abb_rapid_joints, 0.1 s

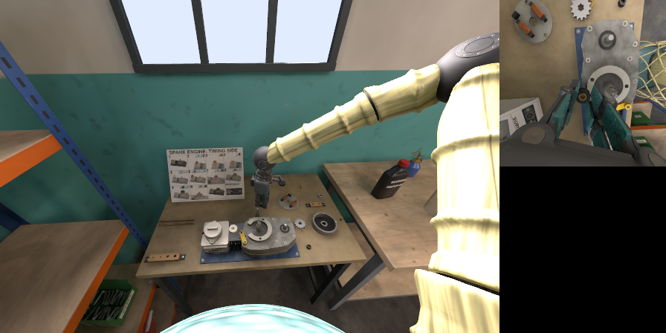R joints 128 29 41 121 -72 -52 3, 616 -97 1006, 1 0 -100, -93 37 -1, 22. Torso joints 713. Camera 136 -7 1575, 79 -6 -61, -7 -100 0
MoveAbsJ [127.7,28.6,41.4,120.8,-71.8,-51.7,3.2], vmax, fine, tool0;
g_MoveTo 22.1;
Set_torso [713.1];

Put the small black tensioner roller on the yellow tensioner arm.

MoveAbsJ [127.5,24.1,42.5,123.5,-72.2,-48.7,12.6], vmax, fine, tool0;
g_MoveTo 1.5;
